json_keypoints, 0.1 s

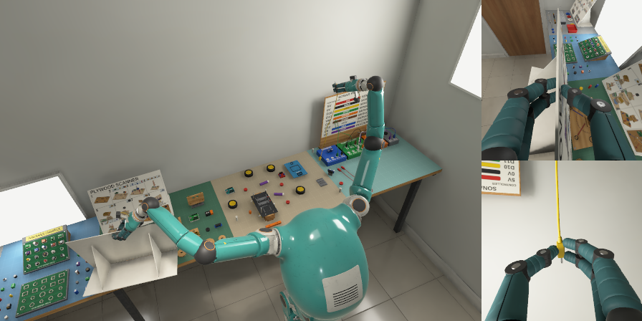R 537 -374 1499, 89 20 -42, -22 98 0, 5, tips 0 -13 144, 12 9 146, -12 10 146. L 288 850 1216, 15 77 -62, 98 -18 2, 0, tips 0 5 145, 12 -11 145, -12 -6 145. Base. Camera -688 524 2305, 73 -20 -66, -34 -94 -8
{"right": {"points": [430.5, -398.1, 1548.7, 539.8, -386.5, 1498.8, 534.3, -361.9, 1498.9], "thumb": [0.0, -12.7, 144.4], "index": [11.5, 9.4, 146.1], "middle": [-11.5, 9.8, 145.8]}, "left": {"points": [269.1, 757.0, 1290.2, 297.4, 847.9, 1216.5, 277.7, 851.5, 1216.1], "thumb": [0.0, 5.2, 144.5], "index": [11.5, -10.5, 145.4], "middle": [-11.5, -6.5, 145.2]}, "base": [0.0, 0.0, 0.000]}

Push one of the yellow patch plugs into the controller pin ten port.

{"right": {"points": [435.4, -402.1, 1549.4, 544.2, -388.1, 1499.7, 539.9, -368.6, 1499.8], "thumb": [0.0, 18.0, 125.5], "index": [11.5, -15.3, 132.7], "middle": [-11.5, -13.7, 132.4]}, "left": {"points": [268.8, 756.5, 1291.0, 297.1, 847.4, 1217.3, 277.4, 851.1, 1217.0], "thumb": [0.0, -20.7, 127.6], "index": [11.5, 10.5, 134.5], "middle": [-11.5, 20.6, 128.1]}}
